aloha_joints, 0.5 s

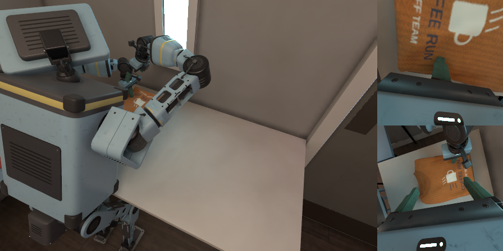R joints 139 27 -99 101 -62 61 -14, 478 6 317, 5 47 -88, 99 -10 0, 110. L joints 102 26 -85 79 83 -83 -45, 571 126 83, -2 -10 -99, -99 11 0, 0. Torso joints 423. Base. Camera -310 -577 887, 68 23 -70, 37 -93 5
[1.780, 0.458, -1.476, 1.377, 1.451, -1.453, -0.778, 0.00, 2.422, 0.466, -1.725, 1.754, -1.089, 1.062, -0.243, 1.00, 0.423, 0.000, 0.000, 0.000]

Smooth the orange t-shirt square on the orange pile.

[1.776, 0.472, -1.474, 1.379, 1.450, -1.451, -0.790, 0.00, 2.422, 0.465, -1.725, 1.754, -1.089, 1.062, -0.243, 1.00, 0.423, 0.000, 0.000, 0.000]
